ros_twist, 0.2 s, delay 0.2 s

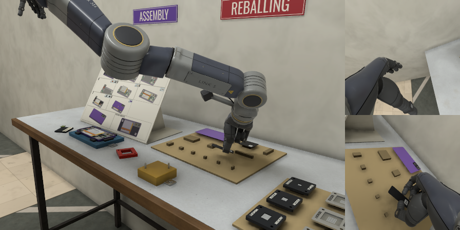R 333 -628 30, -3 17 -98, 98 21 0, 7, tips 18 31 107, 18 62 108, 7 43 65, -10 41 58, -22 40 53. L 493 277 446, 0 0 -100, -100 0 0, 96, tips 15 12 123, 21 -106 124, 4 -106 125, -13 -107 122, -28 -104 102. Base. Camera -424 -785 335, 89 38 -25, 40 -92 1

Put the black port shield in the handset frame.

right_twist: {linear: {x: -0.030, y: 0.147, z: 0.097}, angular: {x: -0.06, y: -0.03, z: 0.35}}
right_gripper: {position: 0.000}
right_thumb: {thumb_x: 0.000, thumb_y: 0.000, thumb_z: 0.000}
right_index: {index_x: 0.000, index_y: 0.000, index_z: 0.000}
right_middle: {middle_x: 0.000, middle_y: 0.000, middle_z: 0.000}
right_ring: {ring_x: 0.000, ring_y: 0.000, ring_z: 0.000}
right_little: {little_x: 0.000, little_y: 0.000, little_z: 0.000}
left_twist: {linear: {x: 0.000, y: 0.000, z: 0.000}, angular: {x: 0.00, y: 0.00, z: 0.00}}
left_gripper: {position: 0.096}
left_thumb: {thumb_x: 0.000, thumb_y: 0.000, thumb_z: 0.000}
left_index: {index_x: 0.000, index_y: 0.000, index_z: 0.000}
left_middle: {middle_x: 0.000, middle_y: 0.000, middle_z: 0.000}
left_ring: {ring_x: 0.000, ring_y: 0.000, ring_z: 0.000}
left_little: {little_x: 0.000, little_y: 0.000, little_z: 0.000}
cmd_vel: {linear: {x: 0.000, y: 0.000}, angular: {z: 0.00}}
